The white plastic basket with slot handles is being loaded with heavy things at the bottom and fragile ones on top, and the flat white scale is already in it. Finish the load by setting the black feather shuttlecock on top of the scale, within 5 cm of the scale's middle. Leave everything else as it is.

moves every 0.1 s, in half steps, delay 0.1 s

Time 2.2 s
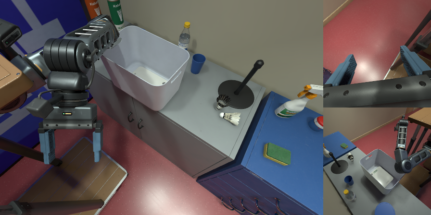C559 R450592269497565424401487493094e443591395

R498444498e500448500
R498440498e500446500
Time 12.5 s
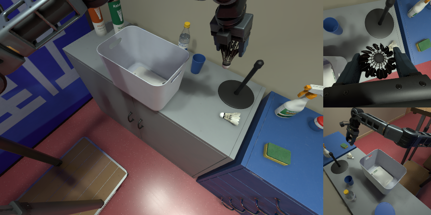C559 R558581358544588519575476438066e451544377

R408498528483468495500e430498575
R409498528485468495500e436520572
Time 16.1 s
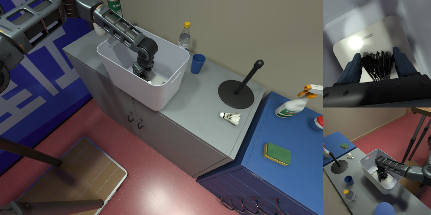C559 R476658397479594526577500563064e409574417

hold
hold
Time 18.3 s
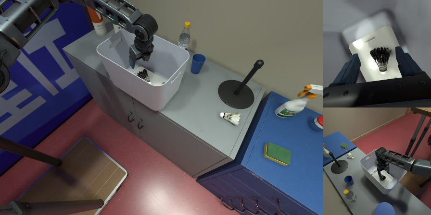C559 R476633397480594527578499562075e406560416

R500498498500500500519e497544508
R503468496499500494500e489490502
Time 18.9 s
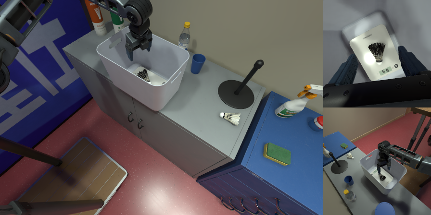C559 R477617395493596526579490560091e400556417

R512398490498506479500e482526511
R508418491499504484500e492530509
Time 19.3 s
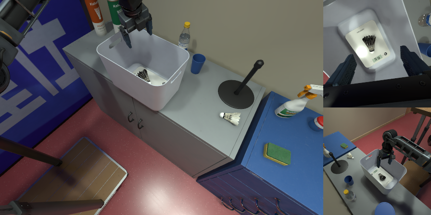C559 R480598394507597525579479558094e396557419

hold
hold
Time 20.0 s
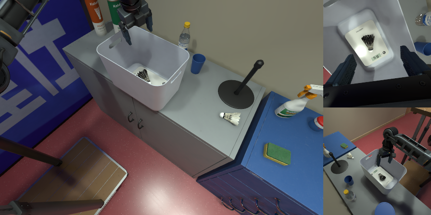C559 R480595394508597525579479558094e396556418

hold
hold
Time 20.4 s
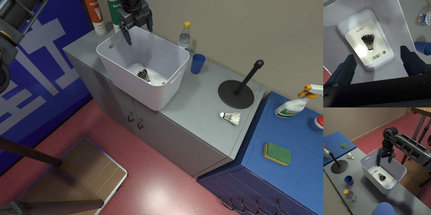C559 R480596394508597525579479558094e396556418

hold
hold
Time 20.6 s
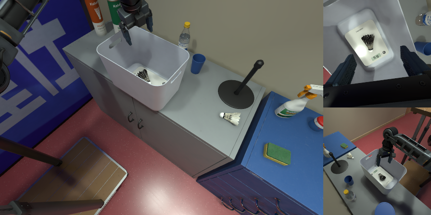C559 R480596394508597525579479558094e396556418

hold
hold
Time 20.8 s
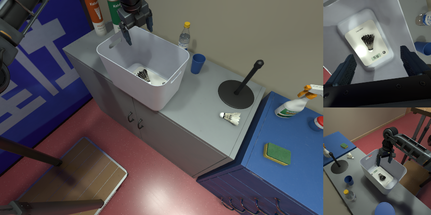C559 R480596394508597525579479558094e396556418

done
